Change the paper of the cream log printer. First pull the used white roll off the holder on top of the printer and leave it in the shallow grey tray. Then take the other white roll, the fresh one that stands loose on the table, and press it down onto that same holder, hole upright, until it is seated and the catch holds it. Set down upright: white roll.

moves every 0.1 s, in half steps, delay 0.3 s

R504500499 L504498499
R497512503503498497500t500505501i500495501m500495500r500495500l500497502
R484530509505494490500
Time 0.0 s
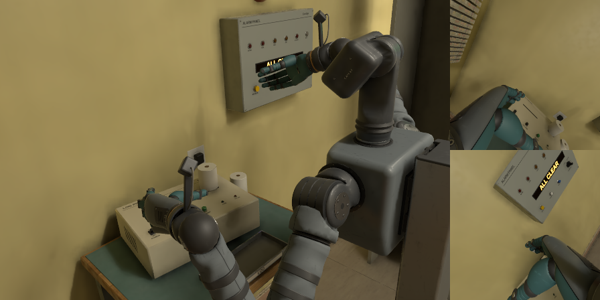C523 R522552509402520497504533594096t515488623i521606624m504606625r487607622l472604602e611562527 L465595422519528594598496481096t515512623i521394624m504394625r487393622l472396602e509642365

R470552516509488482500i500495501m500495500r500495500l500497502 L503500501
R457568523513486477500t500504500i500496500m500495500r500495500l500496502
R451578524517484474500t500507501i500497500m500499500
R451580523516482472500t500519502i500491501m500496500
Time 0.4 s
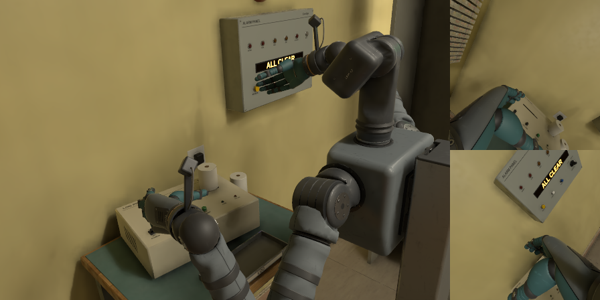C523 R519557510404526494502530595094t515493624i521601625m504602625r488602622l472602604e610563528 L465595421519528594598496481096t515512623i521394624m504394625r487393622l472396602e508641365

R451580523516484472500t500505501i500498500m500498500
R451580523516484472500t500496499i500501500
R451582523516484472500i500504499
R449582523516484472500e458516501
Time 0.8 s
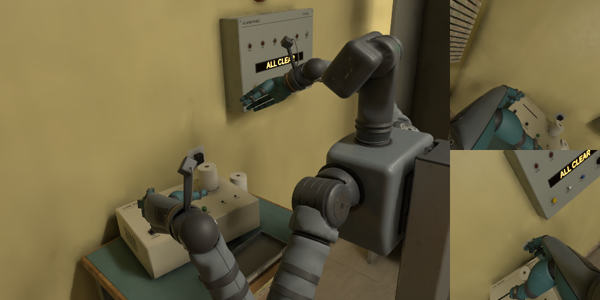C523 R508575515412546486495519598076t515505626i521594626m504598625r488598622l472598606e605569531 L465595422519528594598496481096t515512623i521394624m504394625r487393622l472396602e509642365

R449580523516484472500e455514498
R449580523517484474500t500499500e448518496
R450580521515484474500e445518493
R452578520515484474500
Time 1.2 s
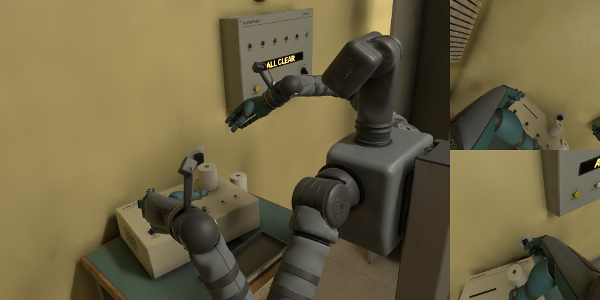C523 R496594520427566483485509598085t515497624i521597625m504597625r488598622l472598606e596574532 L465595422519528594598496481096t515512623i521394624m504394625r487393622l472396602e509642365

R459564517513486477500
R470548512510490484500
R484528508506496492500
R497508503503498497500
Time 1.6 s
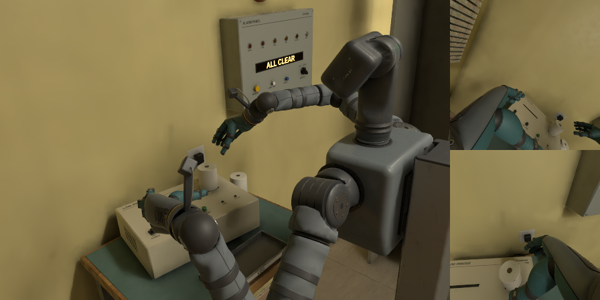C523 R485612525445582483473502596085t515496624i521597625m504597625r488598622l472598606e584577530 L465595422519528594598496481096t515512623i521394624m504394625r487393622l472396602e509642365

hold
hold
hold
hold
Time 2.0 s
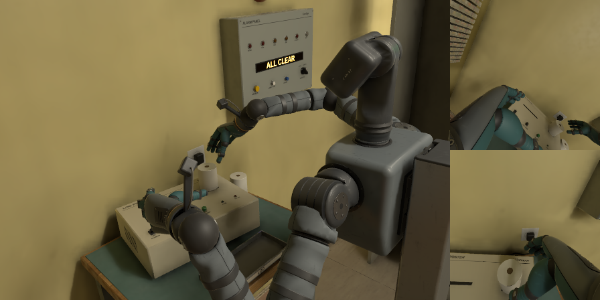C523 R482618526451586484470500595085t515497624i521597625m504597625r488598622l472598606e579579528 L465595422519528594598496481096t515512623i521394624m504394625r487393622l472396602e509642365

hold
R504498499
hold
R504498501
R504498501
hold
R503504497
R499522492
R491542486t500504500i500496500m500497500r500497500
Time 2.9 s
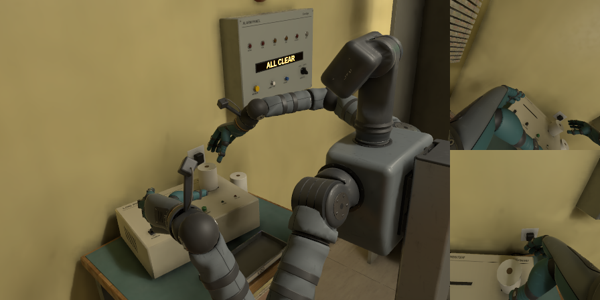C523 R482618526451586484470500595085t515497624i521597625m504597625r488598622l472598606e579579529 L465595422519528594598496481096t515512623i521394624m504394625r487393622l472396602e509642365

R484552484t500505500i500494500m500495500r500495500l500499500
R479554486t500505500i500494500m500495500
R477548488t500505500i500494500m500495500r500495500
R483536493t500505500i500494500m500495500r500495500l500496502
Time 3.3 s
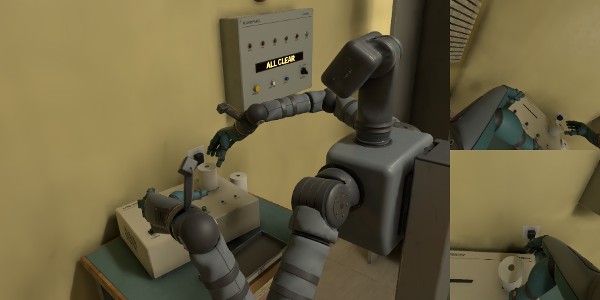C523 R481622524451586484470500595084t515497624i521596625m504597625r488597622l472598606e577581528 L465595422519528594598496481096t515512623i521394624m504394625r487393622l472396602e509642365

R492518496t500505500i500494500m500495500r500495500l501491504
Rt500505500i500499500m500495500r500495500l501486503
Rt500504500m500495500r500495500l501490502
Rt500504500m500495500r500495500
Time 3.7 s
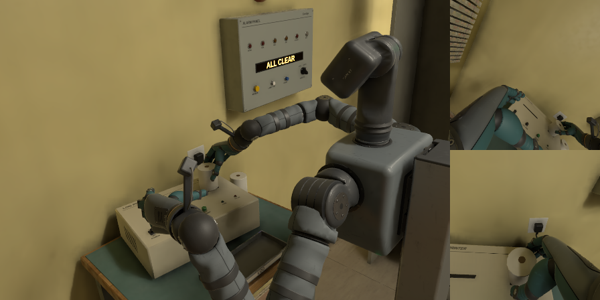C523 R476633522451586484470500595070t515504624i521588625m504590625r488590622l472596606e572587526 L465595422519528594598496481096t515512623i521394624m504394625r487393622l472396602e509642365

Rt500504500m499500500r500495500l500497500
Rt500504500m500501500r500495500
Rt500504500r500495500l500497500
R504500499t500510499i500493500m500496499r500499500l500502500
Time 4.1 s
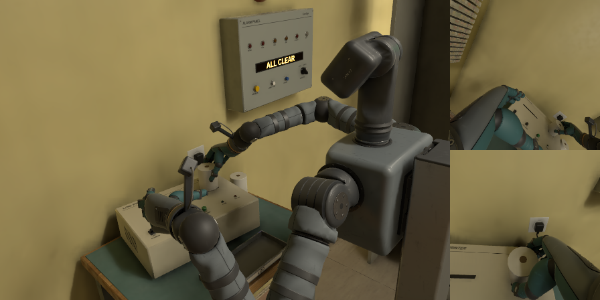C523 R475634522450586485470500595062t515509624i521588625m504586625r488584622l473583610e571587526 L465595422519528594598496481096t515512623i521394624m504394625r487393622l472396602e509642365

Rt502531494i500481499m500489499r500501500
Rt505548483i499470496m500483497
Rt505552480i499468495m501482497
R504498501t506552478i499466493m501480496r500499500l500499500
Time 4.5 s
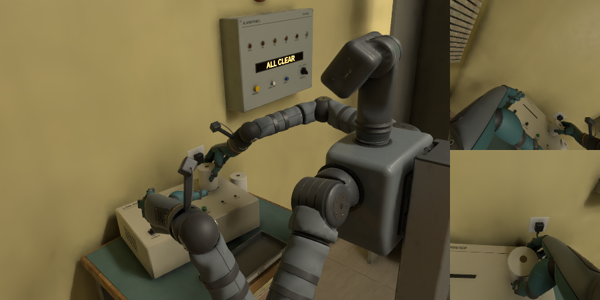C523 R475634522451586485470500595059t515513624i521587625m504587625r488579622l473582610e571587526 L465595422519528594598496481096t515512623i521394624m504394625r487393622l472396602e509642365

R503490501i499465493m501479496r500498500l500497500
R503482501
R503474501r500498500
R503466501
R506466500t506552478r500492499
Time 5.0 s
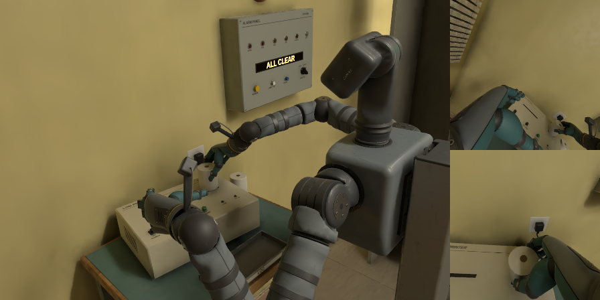C523 R476633522451586484470500595055t515516624i522587625m503586625r488579622l473581610e571587526 L465595422519528594598496481096t515512623i521394624m504394625r487393622l472396602e509642365

R506474500
R503470501
R502470499r501500500
R504482499
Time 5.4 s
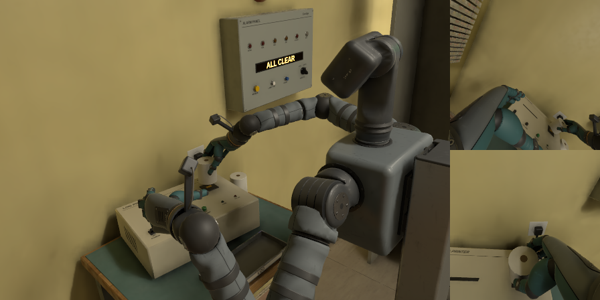C523 R476627522450585485470500595055t516516624i522587625m503586625r487577622l473580610e572584526 L466595421519528594598496481096t515512623i521394624m504394625r487393622l472396602e509642365

hold
Rr500496499
hold
hold
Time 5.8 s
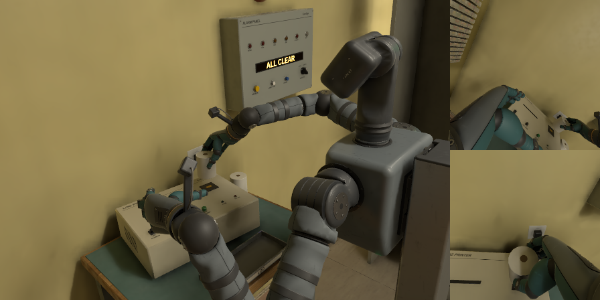C523 R475622522451585484470500595055t516516624i522587625m503586625r488578622l473580610e572582526 L465595422519528594598496481096t515512623i521394624m504394625r487393622l472396602e509642365

R505500496
R512498479500498500500r501498500
R520496458500494500500
R529496434500490500500
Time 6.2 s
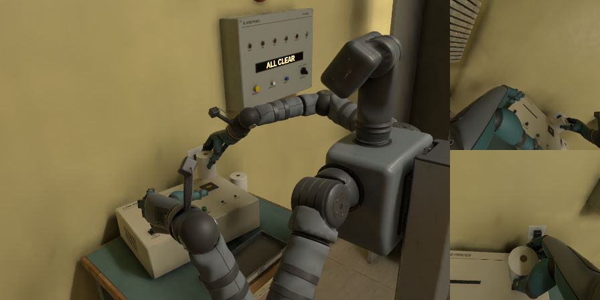C523 R476623522451585484470500595055t516516624i522587625m503586625r487577621l473580610e572582526 L465595422519528594598496481096t515512623i521394624m504394625r487393622l472396602e509642365

R536496417500486500500
R540496409498486501500
R540496409498486501500
R539498407500484500500
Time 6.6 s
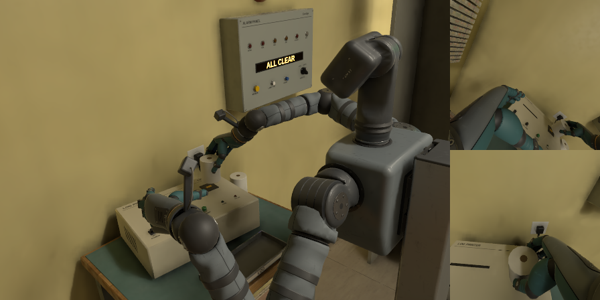C523 R480622510452586482464500593055t516516624i522587625m503586625r488577621l473580610e573581526 L465595422519528594598496481096t515512623i521394624m504394625r487393622l472396602e509642365

R541504407500482500500
R539512407500482500500
R538520412500482500500e473496482
R537534414499480498500
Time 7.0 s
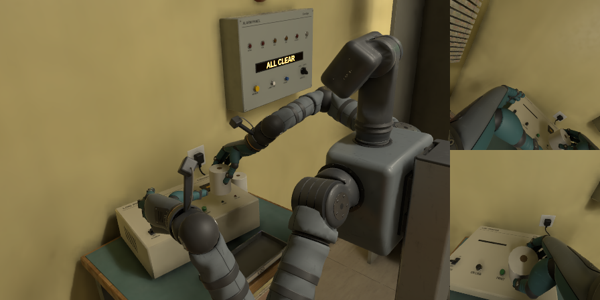C523 R488622490454585476454500589055t516516624i522587625m503586625r488577621l473580610e572579525 L465595422519528594598496481096t515512623i521394624m504394625r487393622l472396602e509642365

R535546419500480500500t504552478i498464493r501496500
R532562431498480501500
R526574443498482501500r500497500
R520582458499484498500r500499500
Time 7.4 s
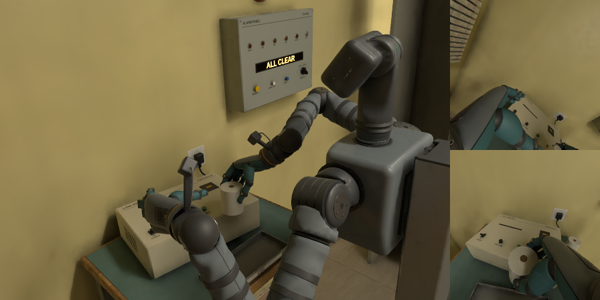C523 R496628470458586470442500581055t516516624i522587625m503586625r488577621l473580610e567578521 L465595422519528594598496481096t515512623i521394624m504394625r487393622l472396602e509641365

R514582472500484500500
R510568484500488500500
R508548493500492500500
R506524498m502479496r501497499
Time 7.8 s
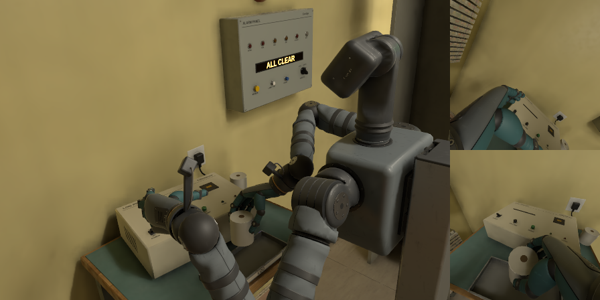C523 R501645458462586464432500573055t516516624i522587625m503586625r487577622l473580610e560588518 L465595422519528594598496481096t515512623i521394624m504394625r487393622l472396602e509641365

hold
hold
hold
Rt504552477r501496500
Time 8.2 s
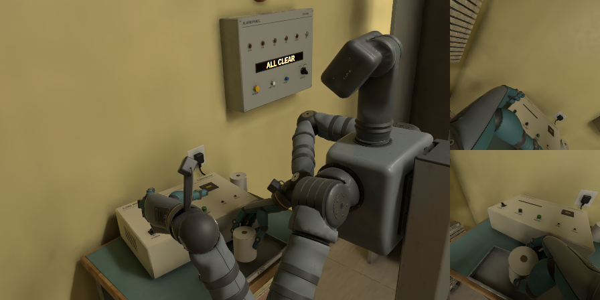C523 R502654457464585462428500569055t515516624i522587625m504586625r488577622l473580610e559595518 L465595422519528594598496481096t515512623i521394624m504394625r487393622l472396602e509641365

R502502499
R502512499
R502524499
R503526501
R504524501t503541487i498473496m500484497r500497499
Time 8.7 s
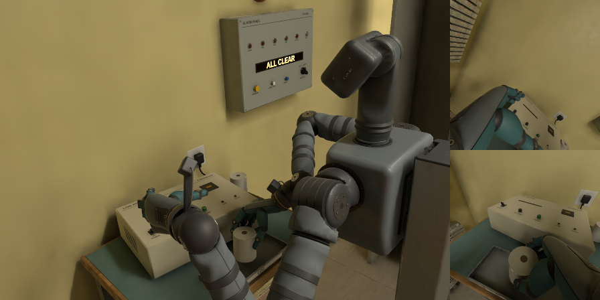C523 R502655457464585463428500569055t515516624i522586625m504586626r488577622l473580610e559595518 L465595422519528594598496481096t515512623i521394624m504394625r487393622l472396602e509641365

R504516499t501515498i499491500m500494500r500499500
R504510499t500499500i500501500m500501500r500501500l500501500
R503504501t500499500i500501500r500502500l500502500
Rt500499500i500502500m500502500r500503500l500503500
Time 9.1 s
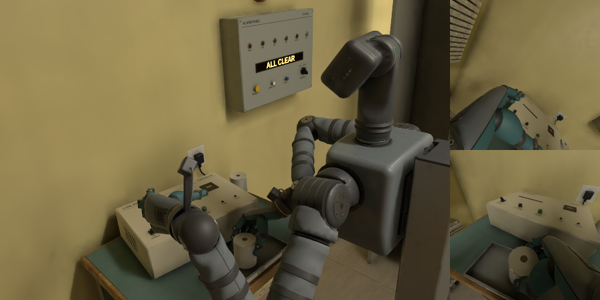C523 R502660457464585462428500569056t515515624i522587625m504586626r488577622l473580610e559599517 L465595422519528594598496481096t515512623i521394624m504394625r487393622l472396602e509641365

Rt499499499i500502500m500502500r500503500l500503500
Rt500496499i500505500m500506500r500507500l500506500
R502500499t500486499i499510500m500510500r500511500l500508499
Rt500483500i499511500m500514500r500515500l500510497
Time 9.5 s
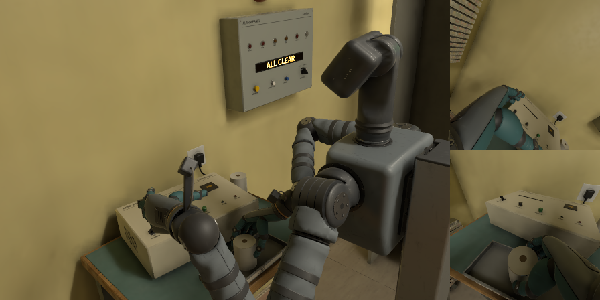C523 R502661457464585462428500569061t515512625i522589625m504588626r488580622l473583610e559600517 L465595422519528594598496481096t515512623i521394624m504394625r487393622l472396602e509641365

Rt500488500i499507500r500512500l500509496
Ri500504499m500504499
R504486501i499500500m500499499
R508462504i500498500m500497499
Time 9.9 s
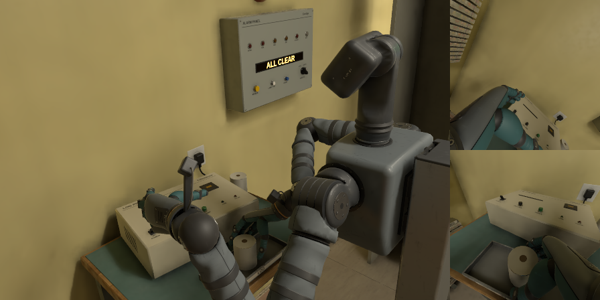C523 R502661457464585463428500569088t515498624i521601625m504601626r488594622l473592608e559600517 L465595422519528594598496481096t515512623i521394624m504394625r487393622l472396602e509641365

R509438510t500501500i500496500m500496500
R510416518i500496500m500496500
R512408530
R514412548
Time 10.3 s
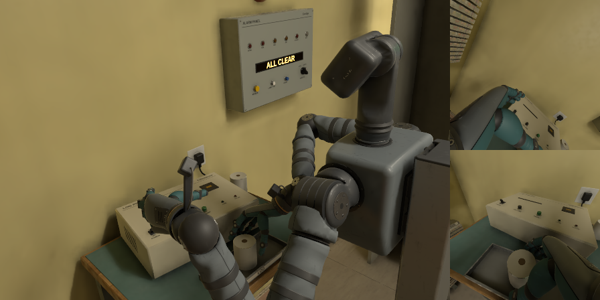C523 R502656457464585463428500569090t515496624i521600625m504601625r488598622l473594607e559598518 L465595422519528594598496481096t515512623i521394624m504394625r487393622l472396602e509641365

R513424565500506500500
R513440580500516500500e571456529
R513460591500524500500e570470528
R511478597500528500500
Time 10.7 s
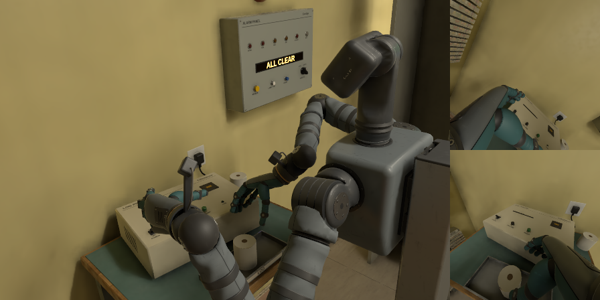C523 R504637466464585463428500570086t515497624i521598625m504597625r488598622l473594607e568584524 L465595422519528594598496481096t515512623i521394624m504394625r487393622l472396602e509641365

R510492602500528500500
R510502602500526500500
R510508602502526499500
R508514601502524499500
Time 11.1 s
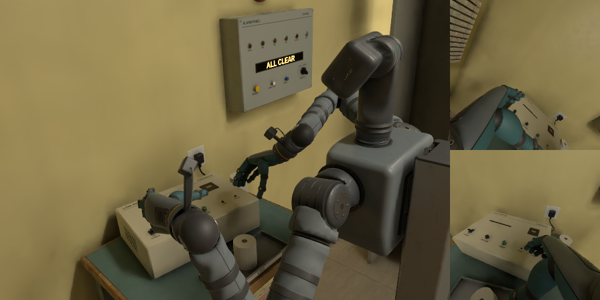C523 R506629487458585470442500582086t515497624i521598625m504597625r488598622l473594607e583578530 L465595422519528594598496481096t515512623i521394624m504394625r487393622l472396602e508642365

R508516601500524500500
R508516603500524500500
R510514600502524499500e527506504
R510516600502524499500
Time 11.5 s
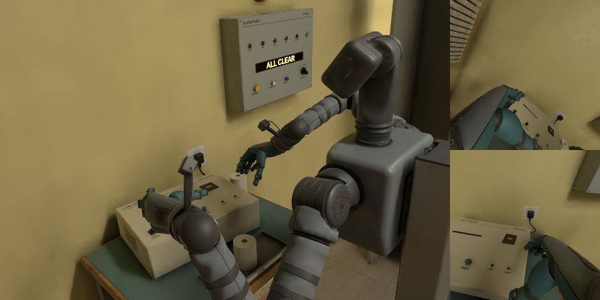C523 R507631510453586478459500591086t515497624i521598625m504597625r488598622l473594607e595581534 L465595422519528594598496481096t515512623i521394624m504394625r487393622l472396602e508642365

R507518599500528500500
R509522598500532500500
R508528594502530499500
R507534586502522499500
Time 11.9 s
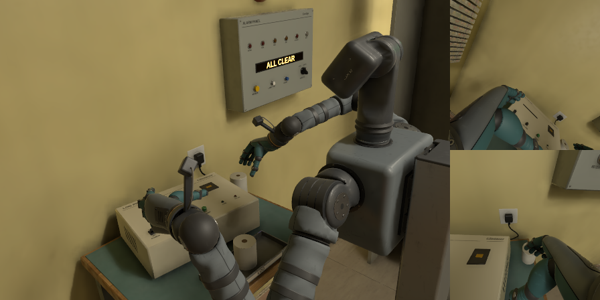C523 R509635533450586488476500597086t515497624i521598625m504597625r488598622l473594607e602583535 L465595422519528594598496481096t515512623i521394624m504394625r487393622l472396602e508642365

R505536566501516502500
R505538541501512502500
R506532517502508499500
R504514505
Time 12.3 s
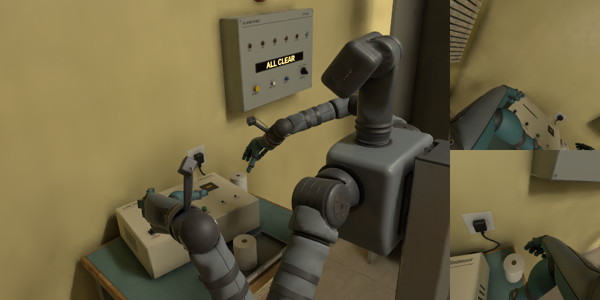C523 R509642553449586497496500600086t515497624i521598625m504597625r488598622l473594607e601587535 L465595422519528594598496481096t515512623i521394624m504394625r487393622l472396602e508642365

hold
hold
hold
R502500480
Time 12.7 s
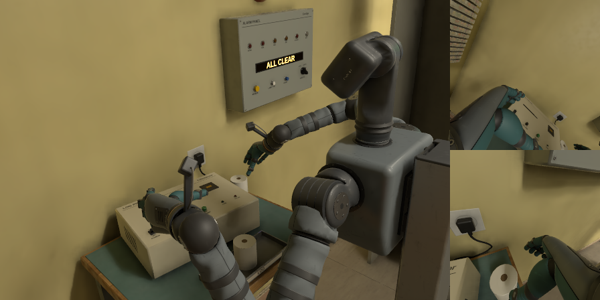C523 R510647557449586500500500600086t515497624i521598625m504597625r488598622l473594607e600591535 L465595422519528594598496481096t515512623i521394624m504394625r487393622l472396602e508642365

R501504460
R498508444
R497512438
R490522451
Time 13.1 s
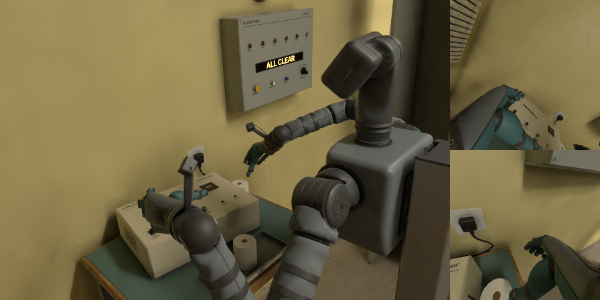C523 R510647556449586501500500600086t515497624i521598625m504597625r488598622l473594607e600591535 L465595422519528594598496481096t515512623i521394624m504394625r487393622l472396602e508642365

R483534468498500501500t500505500i500496500m500496500r500498500l499496502e467512496
R479542486t500507500i500494500m500494500r500496500l499494502
R478544497t500507500i500494500r500496500l500494502
R481540500t500507500i500494500m500495500r500496500l500496500
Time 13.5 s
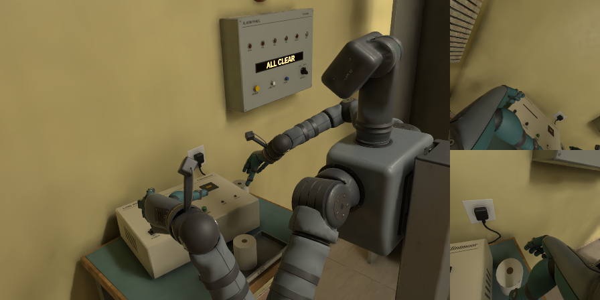C523 R507651543449586501501500600085t515497624i521597625m504597625r488598622l473594607e595593535 L465595421519528594598496481096t515512623i521394624m504394625r487393622l472396602e508642365

R484530501t500506500i500494500m500495500r500496500l500500499
R492518501t500506500i500494500m500495500r500495500l499501499
Rt500501500i500494500m500495500r500495500l499503498
Ri500494500m500495500r500495500l499503498
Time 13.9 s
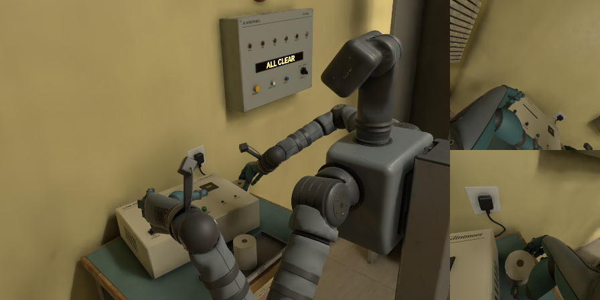C523 R502660542449586500501500600069t515506624i521589625m504590625r488593622l473584611e588597534 L465595422519528594598496481096t515512623i521394624m504394625r487393622l472396602e509641365

Ri500499500m500495500r500495500l499503498
Rm500495500r500495500l499508498
Rm500495500r500495500
Rt500512500i500494500m500498500r500494500
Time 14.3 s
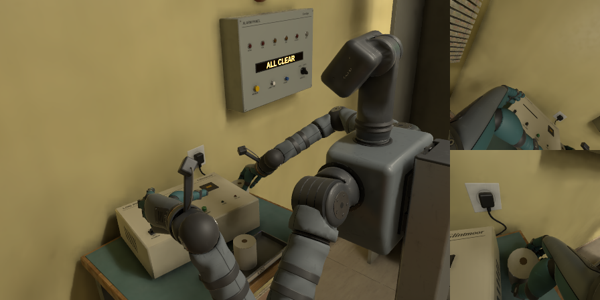C523 R501662542449586500501500600061t515507624i521583625m504584625r488587622l473582611e587598533 L465595422519528594598496481096t515512623i521394624m504394625r487393622l472396602e509641365

Rt502535495i500483498m500494499r500495500l500501500
R504494499t504553484i499473495m500488497l500498501
R504476499500498500500t505555480i499470493m500484496
R503450501501494502500t505554479i499467492m501480495r500498500
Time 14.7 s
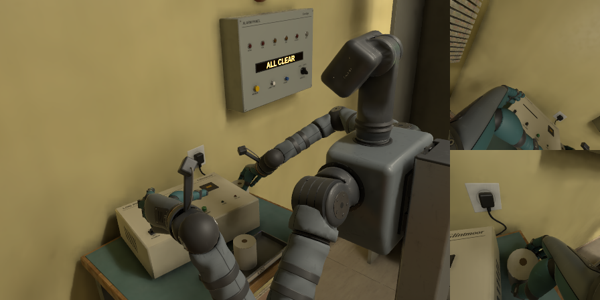C523 R501662542449586500501500600059t515508624i521582625m504582625r488580622l472590609e587598533 L465595422519528594598496481096t515512623i521394624m504394625r487393622l472396602e509641365

R503422501501490502500i499465492m501479495r500497500
R503404501500488500500
R502396499500488500500r500492498
R497398497500488500500
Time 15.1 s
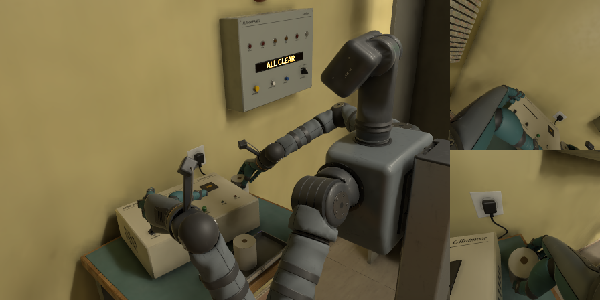C523 R501655542449586499498500600055t515513624i521583625m504584625r488578622l473587610e588596534 L465595422519528594598496481096t515512623i521394624m504394625r487393622l472396602e509641365

R478412484500486500500e491454490
R456430468500484500500e468462485
R434462452500484500500e443480481
R423490443500486500500
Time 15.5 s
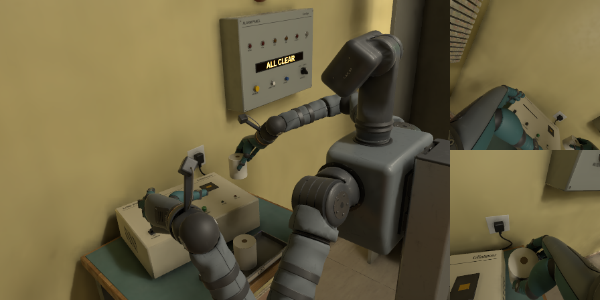C523 R501635541449586494489500599055t515513625i520583625m504583625r487575621l473586610e593585534 L465595422519528594598496481096t515512623i521394624m504394625r487393622l472396602e509641365

R427506444500486500500
R436510452501486502500
R452516463501490502500
R469518475
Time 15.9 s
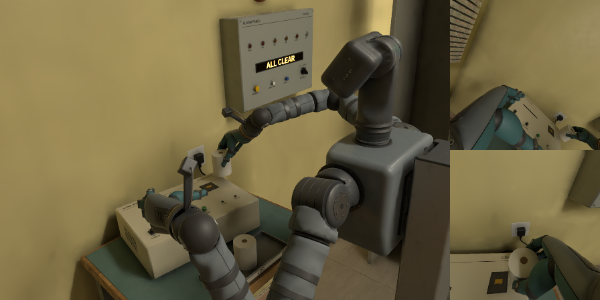C523 R485626530451586488476500597055t516513625i520583625m504583625r487575621l473586610e582580530 L465595422519528594598496481096t515512623i521394624m504394625r487393622l472396602e509642365

R487512487
hold
hold
hold
